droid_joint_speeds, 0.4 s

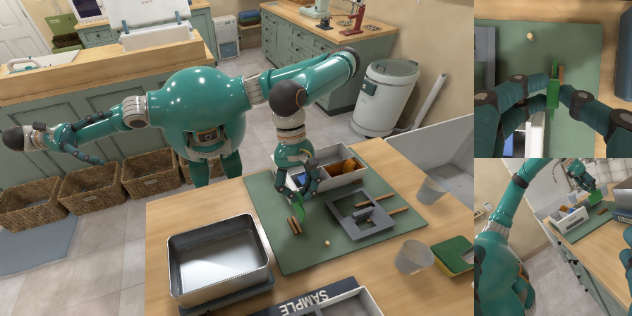R joints 1 72 60 122 -19 68 -115, 320 -272 238, 17 98 -7, 89 -19 -41, 126, tips 0 -75 146, 12 74 147, -12 74 147. L joints 142 73 -90 98 -82 88 -30, 578 215 145, 34 7 -94, 11 -99 -4, 7, tips 0 12 144, 12 -11 145, -12 -11 146. Torso joints 368. Base. Camera 880 54 598, -72 6 -69, 17 98 -10

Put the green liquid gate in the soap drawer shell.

[0.00, 0.00, 0.00, 0.00, 0.00, 0.00, 0.00, 0.00, 0.000, 0.000, 0.000, 0.000, 0.000, 0.000, 0.000, 0.000, 0.000, 0.17, 0.39, 0.07, 0.37, 0.14, 0.20, 0.02, 1.00, 0.000, 0.000, 0.000, 0.000, 0.000, 0.000, 0.000, 0.000, 0.000, 0.000, 0.000, 0.000, 0.000]
